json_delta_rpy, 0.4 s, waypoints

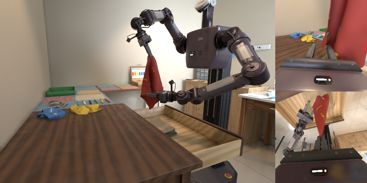R 481 -41 514, -45 9 -89, -18 -98 -1, 2. L 503 4 263, 59 -81 0, -81 -59 0, 38. Base. Camera 957 872 451, -38 -91 -17, -92 39 0

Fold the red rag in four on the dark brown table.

{"right": {"position": {"x": -0.1, "y": 0.0, "z": 0.0}, "rotation": {"roll": 0.0, "pitch": 0.0, "yaw": 0.1}, "grip": 0.00}, "left": {"position": {"x": -0.3, "y": 0.3, "z": 0.0}}, "base": {"forward": 1.1, "left": 0.0, "turn_left": 0.0}}
